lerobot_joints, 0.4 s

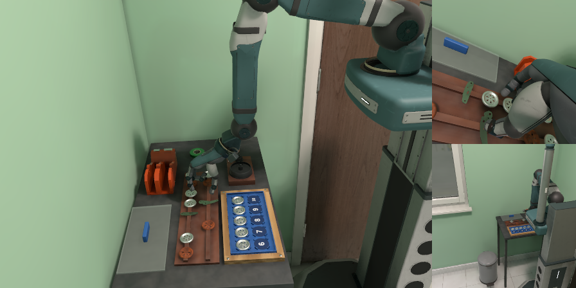R joints 2 67 111 -40 19, 571 8 890, 11 19 -97, 95 -30 5, 30, tips 15 16 124, 15 78 126, 6 43 74. Torso joints 858. Base. Camera 510 860 1550, 1 -86 -51, -100 3 -6
{"j1.pos": 1.9, "j2.pos": 67.5, "j3.pos": 110.7, "j4.pos": -39.5, "j5.pos": 19.3, "grip.pos": 31, "thumb_x.pos": 14.8, "thumb_y.pos": 16.0, "thumb_z.pos": 124.3, "index_x.pos": 14.9, "index_y.pos": 78.3, "index_z.pos": 125.6, "middle_x.pos": 5.8, "middle_y.pos": 43.5, "middle_z.pos": 74.2, "t1.pos": 858.3, "forward.pos": 0.0, "left.pos": 0.0, "turn_left.pos": 0.0}

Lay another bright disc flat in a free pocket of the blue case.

{"j1.pos": 2.4, "j2.pos": 73.5, "j3.pos": 101.5, "j4.pos": -37.8, "j5.pos": 31.9, "grip.pos": 31, "thumb_x.pos": 14.7, "thumb_y.pos": 16.1, "thumb_z.pos": 124.3, "index_x.pos": 14.9, "index_y.pos": 77.2, "index_z.pos": 125.6, "middle_x.pos": 6.2, "middle_y.pos": 43.6, "middle_z.pos": 73.8, "t1.pos": 858.3, "forward.pos": -0.2, "left.pos": 0.0, "turn_left.pos": 0.0}
